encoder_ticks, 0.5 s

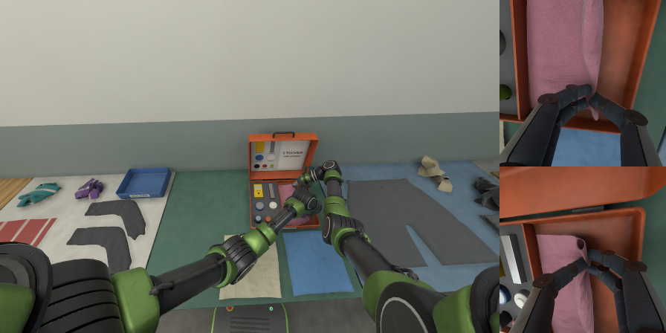R joints 15 36 48 53 -96 66, 679 -250 41, 15 25 -96, 11 -97 -24, 0, tips 0 0 142, 12 15 144, -12 10 146. L joints -47 32 60 18 -57 134, 516 -259 40, 16 6 -98, 9 -99 -5, 0, tips 0 16 143, 12 4 143, -12 5 144. Torso joints 668. Base. Camera 114 1 852, 67 3 -75, 4 -100 0
2218,2463,2594,2655,954,2801,0,0,0,142,12,15,144,-12,10,146,1511,2413,2727,2257,1394,3570,0,0,16,143,12,4,143,-12,5,144,668,0,0,2048

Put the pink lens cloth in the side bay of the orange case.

2222,2469,2576,2656,957,2789,0,0,17,132,12,8,141,-12,-10,137,1507,2422,2707,2252,1406,3570,0,0,0,136,12,14,138,-12,17,137,668,0,0,2048
